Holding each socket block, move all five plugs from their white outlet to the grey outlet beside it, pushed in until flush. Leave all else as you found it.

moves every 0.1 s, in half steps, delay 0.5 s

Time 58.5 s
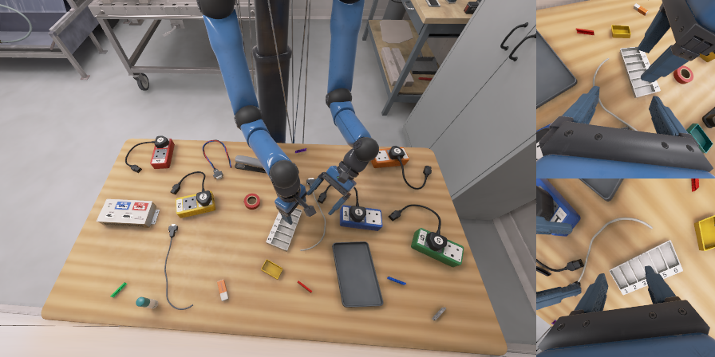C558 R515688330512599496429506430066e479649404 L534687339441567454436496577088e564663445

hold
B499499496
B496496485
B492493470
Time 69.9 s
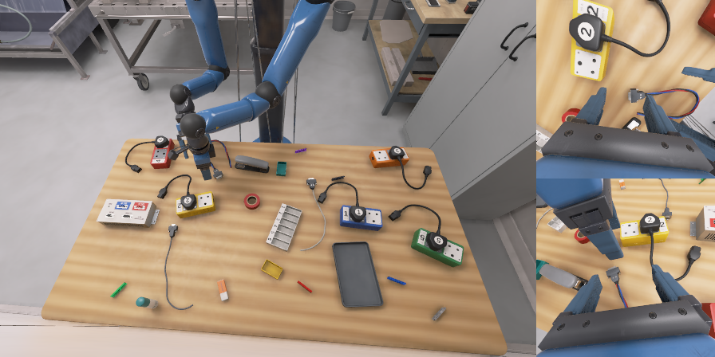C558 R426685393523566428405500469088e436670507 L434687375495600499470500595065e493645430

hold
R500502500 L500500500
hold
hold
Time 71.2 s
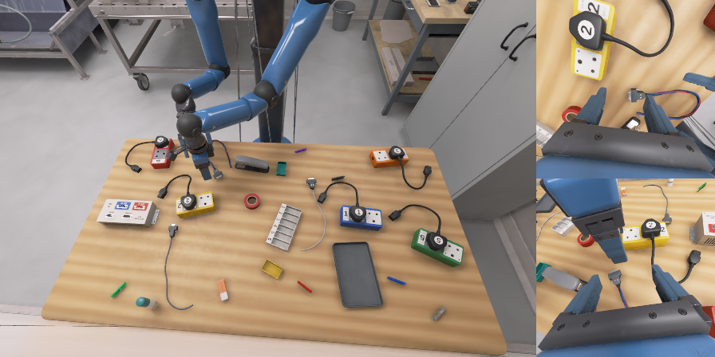C558 R425685394522565428405500470088e434670511 L432687376496600499470500595065e489645432

B479466458
B481470462
B485476469
B489483477
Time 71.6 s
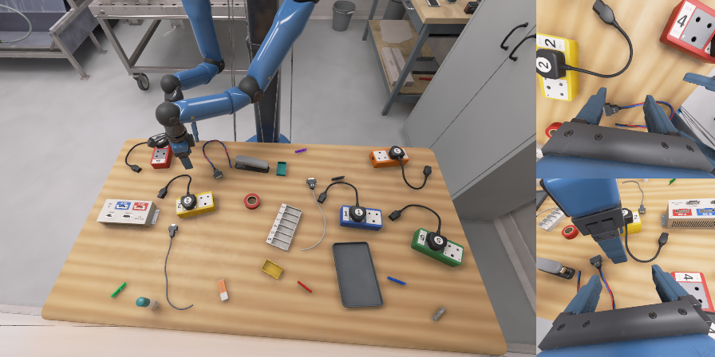C558 R402685413515565425402500481088e424670529 L407687394496600499481500598065e469645444

L503500498502500499500 B494490488
hold
hold
hold
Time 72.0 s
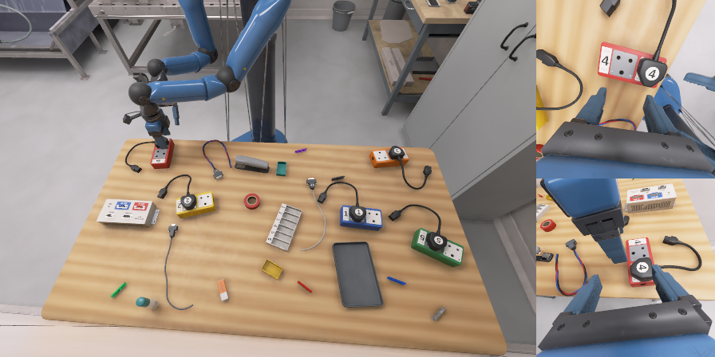C558 R379685437505565424400500493088e416670548 L382687418496600499493500600065e451645458

L501500497
hold
L498498504
hold
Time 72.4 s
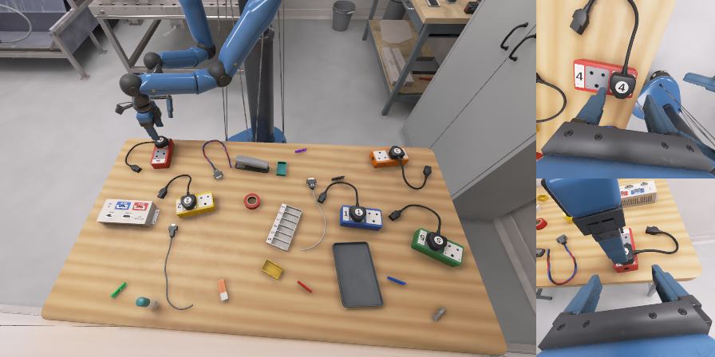C558 R374685443503565424400500496088e415670551 L376687424497600500496500600065e448645461

hold
hold
R501520487 L496508498
R501540478 L492518498
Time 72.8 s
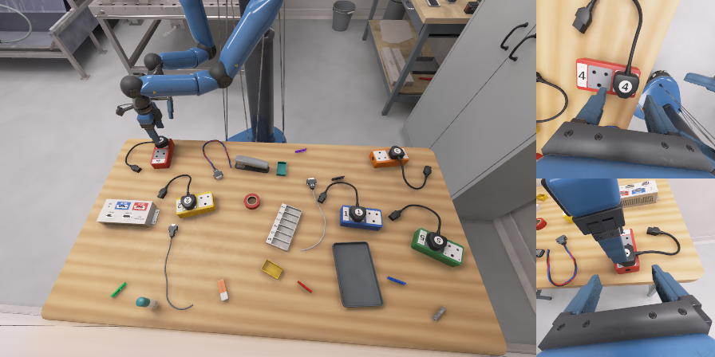C558 R374685443503565424400500496088e415670551 L377687424497600500496500600065e448645461

R501550468 L491532496
R502552458498500501500 L491540496
R501552450 L493544497
R503546448 L494542499
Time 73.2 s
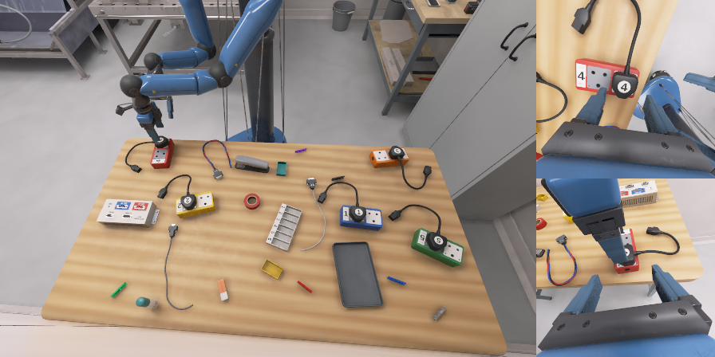C558 R374685442503565424400500496088e415670551 L377687423497600500496500600065e447645460

R503530463 L497530499
R502516480 L498514501
L499504503
R500500500
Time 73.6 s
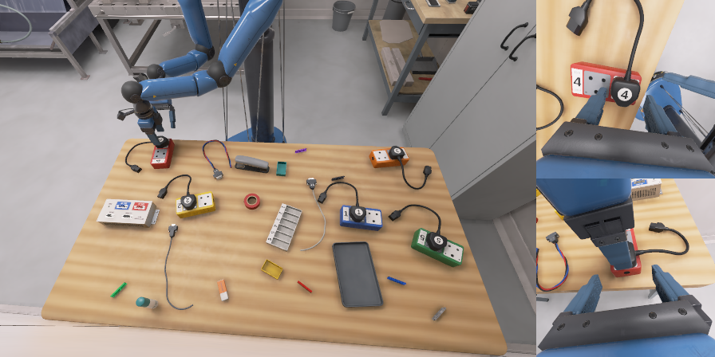C558 R375697434503564424400500496088e411670547 L375695423497600500496500600065e447644460

R501500502500500500460 L501500502499500503460
R500500500500500500460 L502500499501500502460
R500500500500500500460 L501500497500500500460
hold
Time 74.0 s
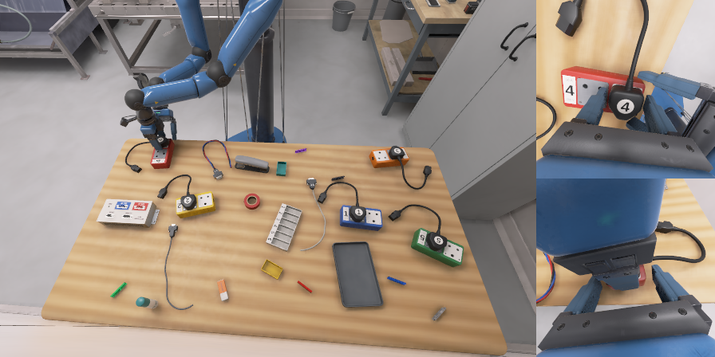C558 R375703427503564424400500496088e409671543 L374701423497600500496500600065e446644460

R500500500500500500460 L500500500500500500490
R500500500500500500490 L501500502500500500490
R500500500500500500490 L501500502500500500490
R500500500500500500490
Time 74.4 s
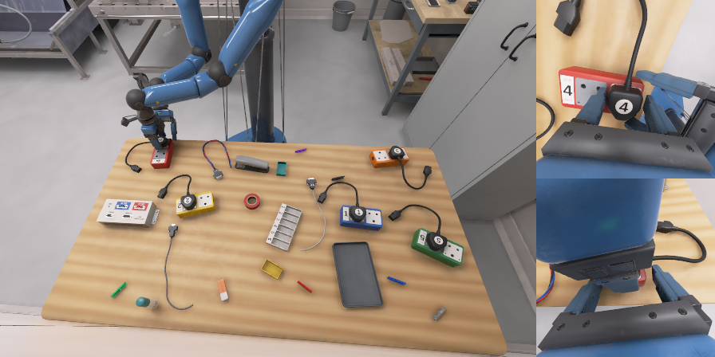C558 R375703427503564423400499496084e409671543 L374701423496600500496500600057e447644460

hold
hold
hold
hold
hold
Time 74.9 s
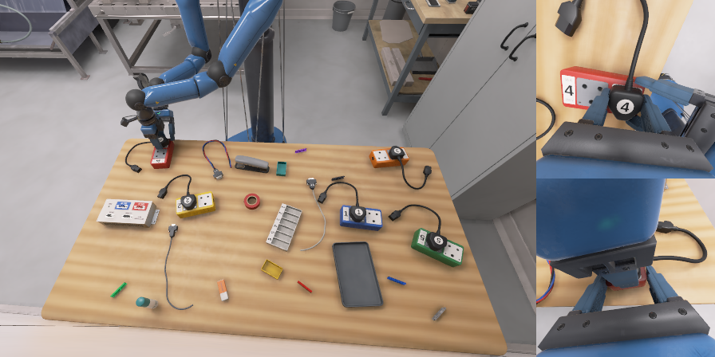C558 R375703427503564423400500496069e409671543 L374701423496600500496500600054e447644460

R500508500503500501500 L501498502499500498500
R500516500504500500500 L500496500501500497500
R500520500 L500486500501500497500
R500522500 L501476502
L500466500
R498522501507502500500 L498458501
R498518501 L500456500
R498514501503500501500 L500464500
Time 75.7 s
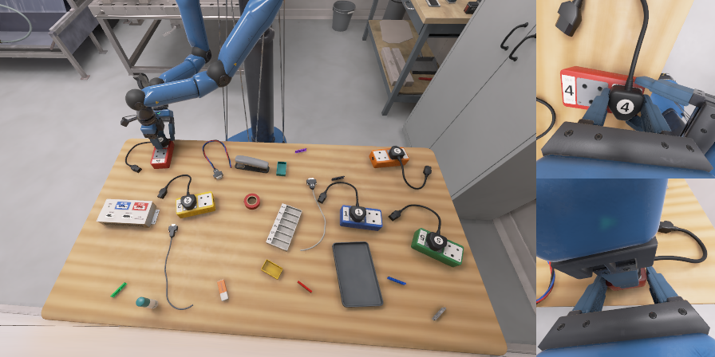C558 R375703427503564423400500496069e409671543 L374701423496600499496500600054e447644460

R498510501 L500480496501500502500
R498506501 L498488485
R500504500500500500500 L500494462
R500502500 L500498441
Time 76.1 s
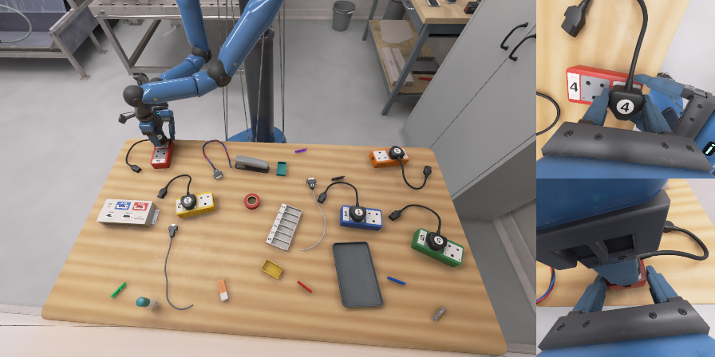C558 R375703427503565424400500496069e409671543 L374694423497600499496500600054e446643460

L502502440
L502506451
L502506473
L499504491
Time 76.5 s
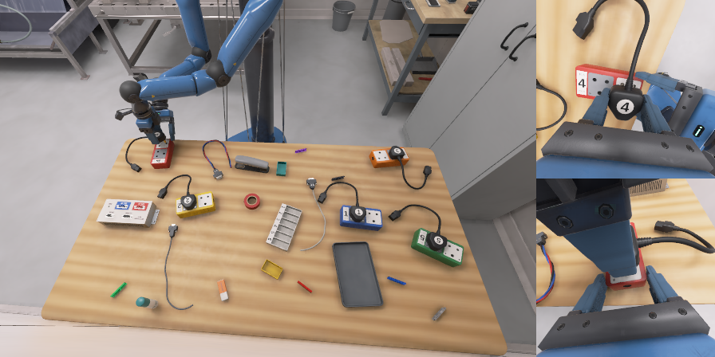C558 R375703427503564424400500496069e409671543 L374691419496600500496500600054e446642458

hold
hold
hold
hold
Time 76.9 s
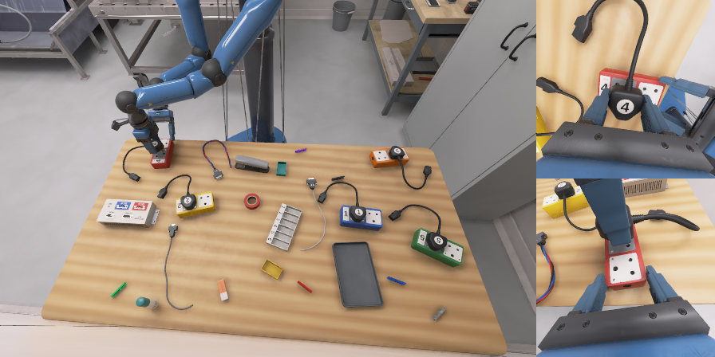C558 R375703427503565424400500496069e409671543 L375692408496600500496500600054e444637452

L501508497
R498504501 L501516497
L500518500
L500522500
L500530500
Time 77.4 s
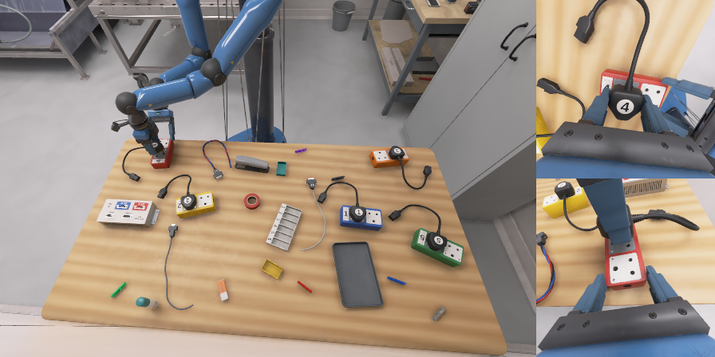C558 R375703427503565424400500496069e409671543 L375693408496600500496500600054e444636452

L500534500
L502536499
L502538499
L502536499
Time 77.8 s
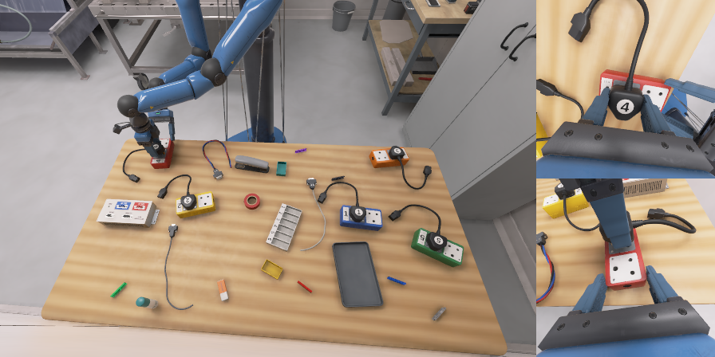C558 R375703427503565424400500496069e409671543 L375696408496600500496500600054e444636452

L502534499
L502532499499500498500
L502530499
L502518499
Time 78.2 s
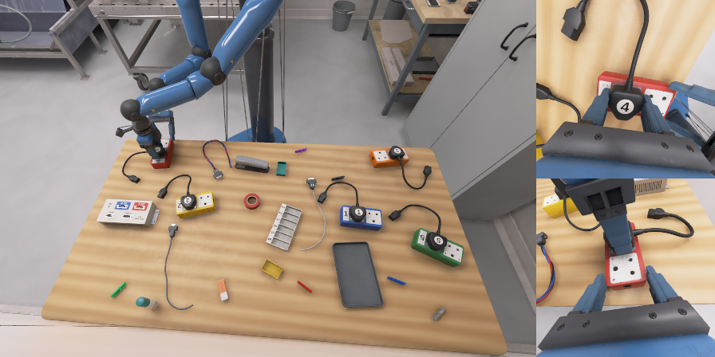C558 R375703427503564424400500496069e409671542 L375701408496600500496500600054e443635451

L502506499
L502500499
L502496499
R500502500 L502498499
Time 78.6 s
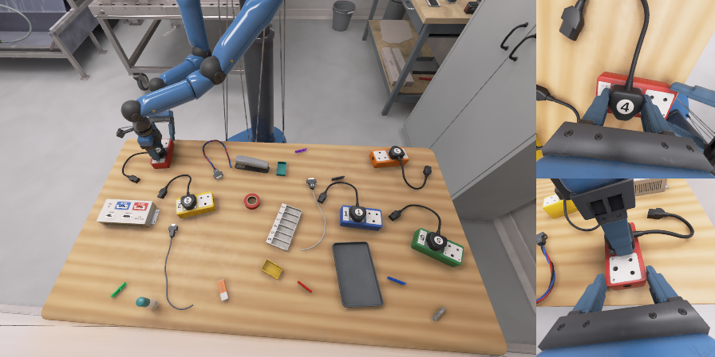C558 R375703427503564424400500496069e409671542 L375701408496600500496500600054e443635451

R498500501 L500500500
L500502500
hold
hold
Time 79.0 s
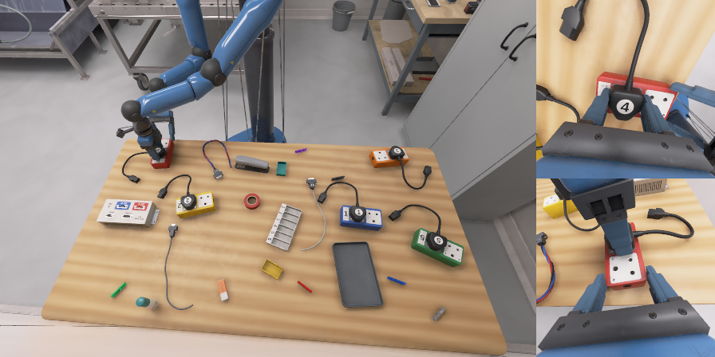C558 R375703427503564423400500496069e409671543 L375701408496600500496500600054e444637452

R500500500500502500512 L502502499501500497512
hold
hold
hold
hold
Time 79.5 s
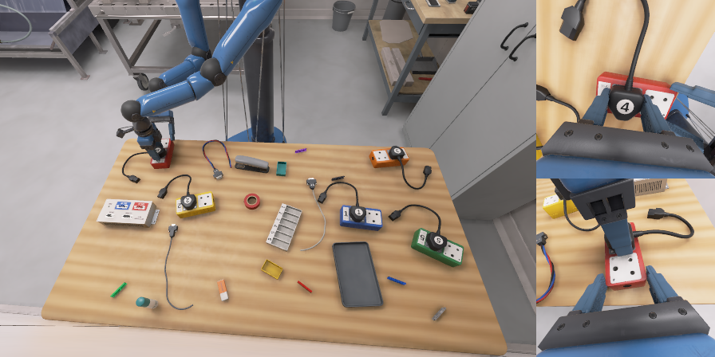C558 R375703427503564424400500496069e409671543 L375701408496600500496500600054e444636452

hold
R500494504 L501494502
R499484510 L503486501
R501462523 L506470501
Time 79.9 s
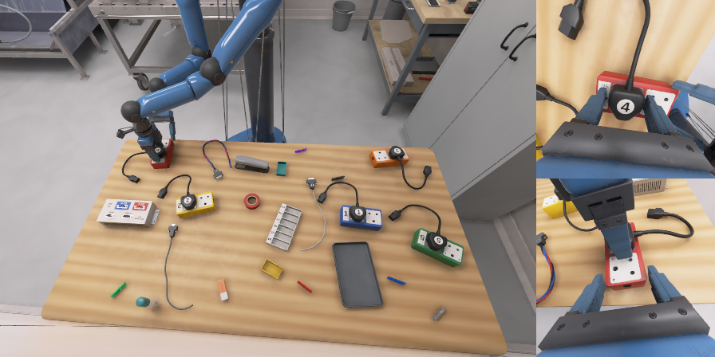C558 R375703427503564424400500496081e409671543 L375701408497600500496500600066e443636451

R500432540 L513446501
R498412549 L520428502
R499406548 L530424502
R499418536500498500512 L533434503500500500528
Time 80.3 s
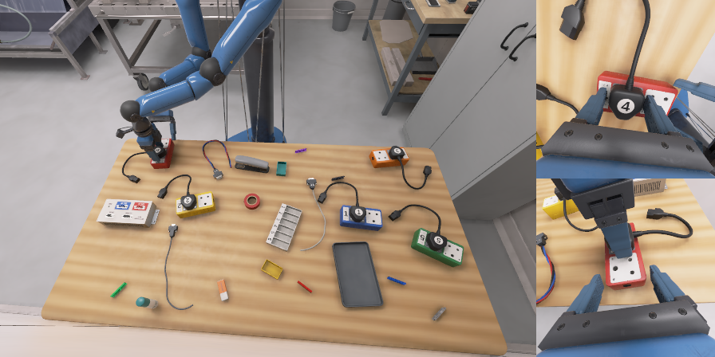C558 R375701428503564424400500497081e410671544 L375700408497600500496500600066e443636452

R499442522 L530454502
R500468507 L519476500
R498488501 L509492499
hold
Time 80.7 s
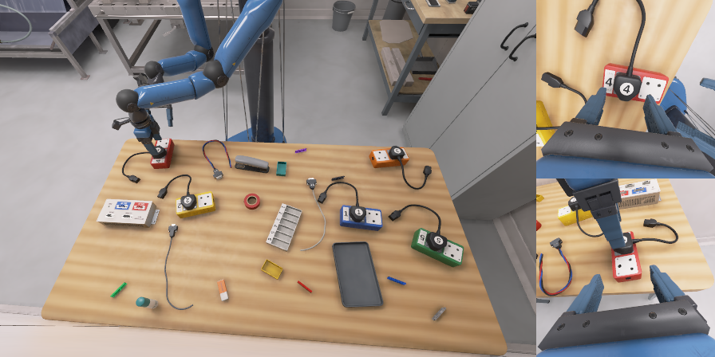C558 R375684438502564423400500497081e412670548 L379685408497600500496500600066e446639452

hold
hold
hold
hold
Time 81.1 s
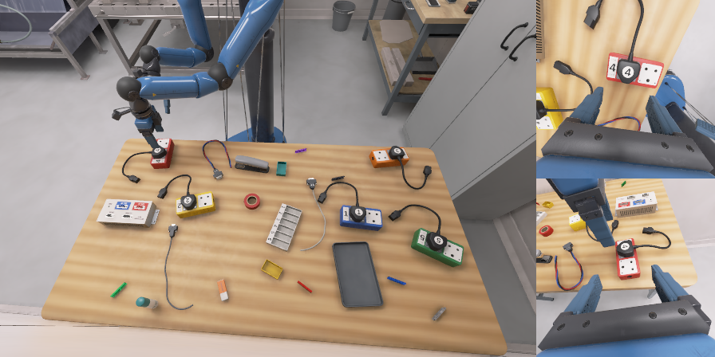C558 R375675441503564424400500496093e412670547 L384679408497600500496500600090e449642453

hold
hold
hold
hold
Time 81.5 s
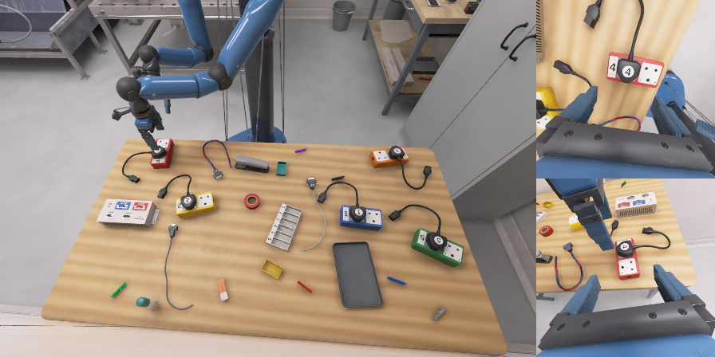C558 R374675441503564424400500496093e412670547 L384679408497600500496500600094e449641452

hold
hold
hold
hold
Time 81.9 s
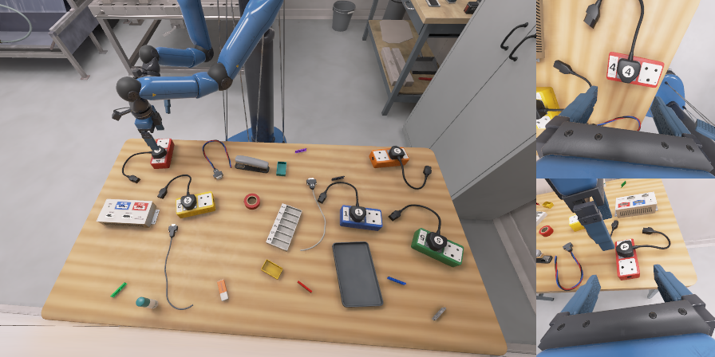C558 R374675441503564424400500496093e412670547 L384679408497600500496500600094e449641452

hold
hold
hold
hold
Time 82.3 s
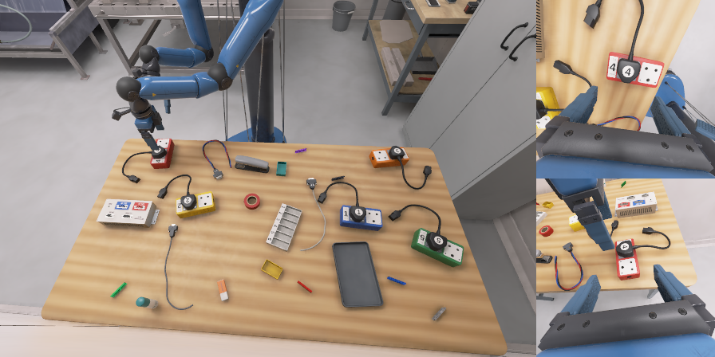C558 R374675441503564424400500496093e412670547 L384679408497600500496500600094e449641452

done
